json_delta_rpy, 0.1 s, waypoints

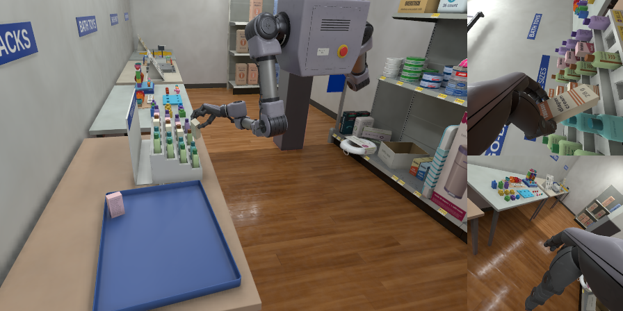R 432 -248 468, 0 0 -100, 100 0 0, 96, tips 15 -12 123, 26 105 124, 5 106 125, -16 106 122, -40 102 103. L 346 391 244, -5 81 -58, -84 -35 -41, 36, tips 15 -19 124, 23 -71 125, 5 -71 125, -12 -43 56, -28 -39 51. Base. Camera -978 758 742, 82 -36 -44, -38 -92 3

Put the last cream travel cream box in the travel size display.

{"right": {"position": {"x": 0.1, "y": -0.1, "z": -0.5}}, "left": {"position": {"x": 51.4, "y": -1.3, "z": -13.0}, "rotation": {"roll": 10.0, "pitch": 17.2, "yaw": -14.0}, "grip": 0.23, "thumb": {"thumb_x": 0.8, "thumb_y": -11.0, "thumb_z": -1.8}, "index": {"index_x": 0.0, "index_y": 5.6, "index_z": -1.0}, "middle": {"middle_x": 0.0, "middle_y": 5.6, "middle_z": -1.5}, "ring": {"ring_x": 0.2, "ring_y": 0.8, "ring_z": 0.7}, "little": {"little_x": 0.4, "little_y": 0.8, "little_z": 0.6}}, "base": {"forward": 0.1, "left": 0.1, "turn_left": 0.0}}
